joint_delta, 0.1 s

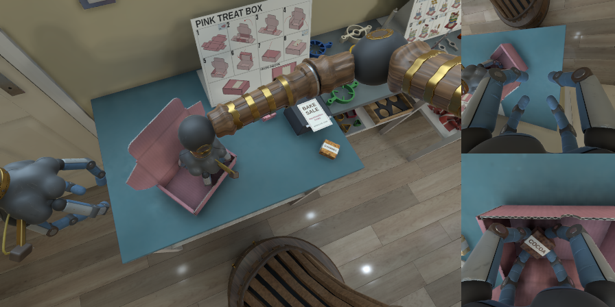R joints 35 62 -105 99 54 -83 16, 621 -83 27, 8 -6 -99, 58 81 0, 50, tips 0 -34 179, 33 0 178, 0 36 179, -37 0 178. L joints 47 84 -99 92 101 -76 -29, 689 201 217, -15 -27 -95, -33 92 -21, 63, tips 0 41 179, 41 0 179, 0 -42 179, -42 0 179. Torso joints 457. Base. Camera 388 53 763, 26 -28 -93, -71 -71 2

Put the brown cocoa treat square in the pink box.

R500498498498497503500486t500500500i499500500m500499500r501500499 L500500500499500500500501t500500500i500500500m500500500r500500500 B500500500
